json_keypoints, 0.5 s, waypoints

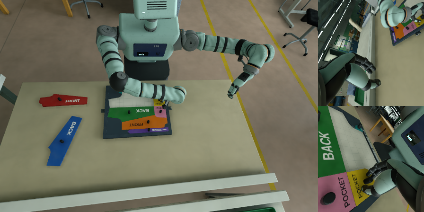R 367 53 848, -2 -1 -100, -86 -51 2, 24, tips 13 21 104, 20 58 105, 5 58 105. L 493 367 1084, 28 9 -96, -56 83 -9, 24, tips 13 -21 104, 20 -58 106, 6 -58 105. Base. Camera 852 -103 1692, -46 15 -88, 12 99 11
{"right": {"points": [369.7, 54.0, 967.7, 386.3, 64.5, 847.3, 348.5, 41.9, 848.1], "thumb": [12.9, 21.3, 104.0], "index": [20.2, 58.2, 105.1], "middle": [5.2, 57.8, 105.3]}, "left": {"points": [459.7, 356.2, 1199.0, 481.0, 385.1, 1082.4, 505.6, 348.7, 1086.2], "thumb": [12.8, -21.1, 104.3], "index": [19.7, -57.5, 105.7], "middle": [5.6, -58.0, 105.0]}, "base": [0.0, 0.0, 0.000]}

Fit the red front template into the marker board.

{"right": {"points": [383.9, 28.0, 1017.7, 405.3, 39.4, 898.1, 364.6, 22.7, 897.3], "thumb": [13.0, 21.2, 104.1], "index": [20.3, 57.7, 105.1], "middle": [5.2, 57.7, 105.3]}, "left": {"points": [459.9, 355.7, 1199.1, 481.1, 384.8, 1082.5, 505.8, 348.1, 1086.3], "thumb": [13.1, -21.0, 104.2], "index": [19.7, -57.8, 105.2], "middle": [5.6, -58.1, 104.9]}, "base": [-0.2, -0.1, 0.001]}
